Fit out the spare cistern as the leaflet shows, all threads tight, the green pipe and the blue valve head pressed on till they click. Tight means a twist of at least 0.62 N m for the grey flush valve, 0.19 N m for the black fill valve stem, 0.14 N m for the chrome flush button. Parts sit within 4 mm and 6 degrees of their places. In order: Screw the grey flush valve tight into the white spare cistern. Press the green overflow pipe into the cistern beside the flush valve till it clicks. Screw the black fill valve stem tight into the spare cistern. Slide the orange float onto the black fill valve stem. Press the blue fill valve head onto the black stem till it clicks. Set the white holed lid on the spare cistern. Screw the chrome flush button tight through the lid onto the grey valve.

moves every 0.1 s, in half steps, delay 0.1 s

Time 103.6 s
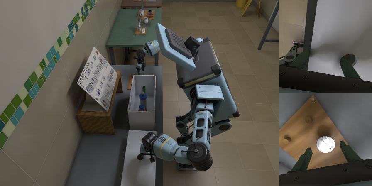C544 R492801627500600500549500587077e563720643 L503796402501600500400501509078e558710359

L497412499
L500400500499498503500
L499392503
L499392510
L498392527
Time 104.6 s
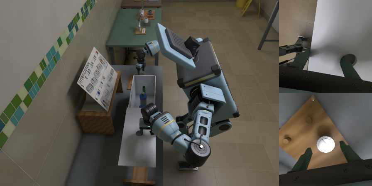C544 R492801627500600500549500587077e563720643 L504749419500600499400500508078e555702360

R500500500 L506492609
L506496609
L507498611
L507498613e410472575
L507498611e417470582
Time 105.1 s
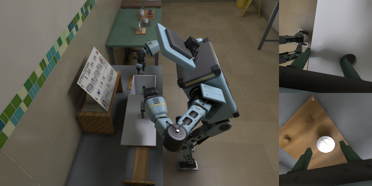C544 R492801627500600500549500587077e563719643 L506748449500600498400500507078e530693374

L506498609e424472590
L506498609504502502500e432478599
L506498609e440482601
L506498612e445484609
L506500609e455488606
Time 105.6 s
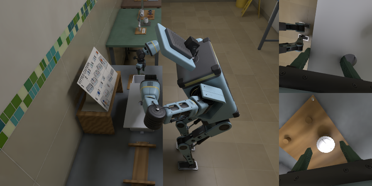C544 R492801627500600500549500587077e563719643 L507748479500600499400500508078e509687400

L506502609e462496610
L505504607e471498609
L505508603501502502500e481498606
L506512593e488504594
L504518571501500502500e493510572
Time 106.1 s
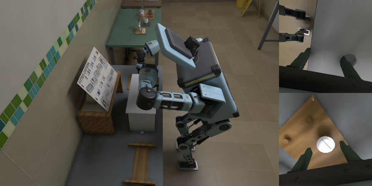C544 R492801627500600500549500587077e562719643 L509751508500600498400500509078e500685431

L501518547e496512547
L499512522e498506520
Le500498504
hold
hold
